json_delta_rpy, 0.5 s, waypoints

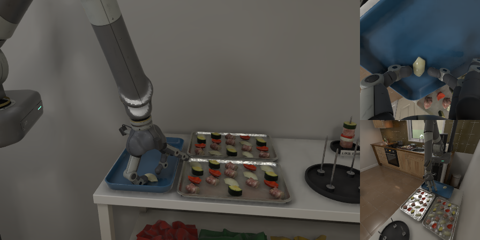R 489 -26 11, 12 9 -99, 78 61 15, 34, tips 0 -30 157, 30 123 159, 0 28 160, -30 125 157. Base. Camera 455 -827 491, 14 93 -35, 99 -15 -1

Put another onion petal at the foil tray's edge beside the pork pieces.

{"arm": {"position": {"x": 0.3, "y": 0.0, "z": -0.4}, "rotation": {"roll": 0.0, "pitch": -0.1, "yaw": 0.0}, "grip": 0.14, "thumb": {"thumb_x": 0.0, "thumb_y": 6.4, "thumb_z": 0.6}, "index": {"index_x": 0.0, "index_y": 2.5, "index_z": -2.4}, "middle": {"middle_x": 0.0, "middle_y": -7.6, "middle_z": 0.0}, "ring": {"ring_x": 0.0, "ring_y": 0.0, "ring_z": 0.1}}, "base": {"forward": -0.2, "left": 0.0, "turn_left": 0.0}}
